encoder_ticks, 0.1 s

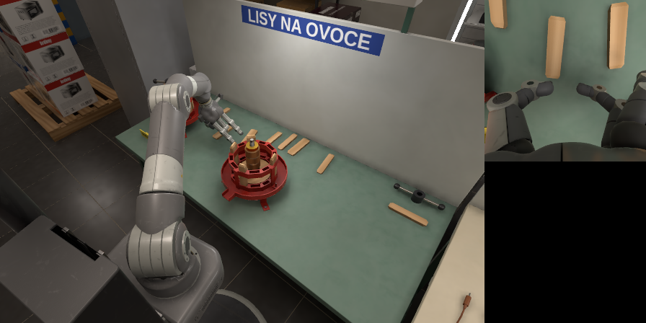R joints -32 62 -4 56 -22 60 115, 749 353 71, 22 -3 -97, -14 -99 0, 39, tips 0 -32 158, 30 125 157, 0 30 161, -30 125 156. Torso joints 726. Base. Camera -100 -361 926, 59 41 -70, 51 -86 -7
1685,2759,2002,2688,1798,2732,3360,39,0,-32,158,30,125,157,0,30,161,-30,125,156,726,0,0,2048

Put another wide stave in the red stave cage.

1652,2808,1978,2626,1798,2743,3423,39,0,-32,158,30,124,157,0,31,160,-30,125,156,726,0,0,2048
